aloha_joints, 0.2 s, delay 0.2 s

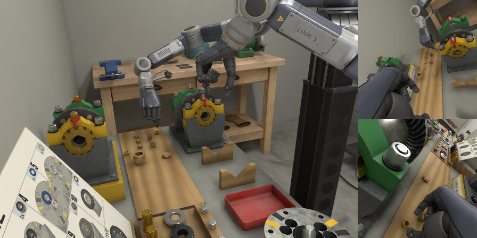R joints 44 78 -103 61 124 -65 -85, 531 -198 54, 0 0 -100, -1 100 0, 15, tips 15 26 124, 15 68 125, 7 44 74, -10 40 66, -22 39 59. L joints 63 80 -61 104 100 -85 -20, 439 201 289, 0 0 -100, -50 87 0, 27, tips 15 -17 124, 15 -76 125, 6 -43 74, -10 -40 66, -22 -39 60. Torso joints 636. Base. Camera 720 835 505, -25 -89 -39, -96 29 -5
[1.100, 1.397, -1.073, 1.818, 1.737, -1.483, -0.341, 0.28, 0.015, -0.017, 0.124, 0.015, -0.076, 0.125, 0.006, -0.043, 0.074, -0.010, -0.040, 0.066, -0.022, -0.039, 0.060, 0.759, 1.354, -1.791, 1.064, 2.161, -1.134, -1.488, 0.16, 0.015, 0.026, 0.124, 0.015, 0.068, 0.125, 0.007, 0.044, 0.074, -0.010, 0.040, 0.066, -0.022, 0.039, 0.059, 0.636, 0.000, 0.000, 0.000]

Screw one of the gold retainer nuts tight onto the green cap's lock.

[1.103, 1.391, -1.078, 1.821, 1.732, -1.480, -0.343, 0.28, 0.015, -0.017, 0.124, 0.015, -0.076, 0.125, 0.006, -0.043, 0.074, -0.009, -0.040, 0.066, -0.021, -0.039, 0.059, 0.782, 1.351, -1.817, 1.096, 2.163, -1.067, -1.443, 0.17, 0.015, 0.026, 0.124, 0.015, 0.069, 0.126, 0.006, 0.043, 0.074, -0.011, 0.040, 0.066, -0.020, 0.039, 0.059, 0.638, 0.000, 0.000, 0.000]
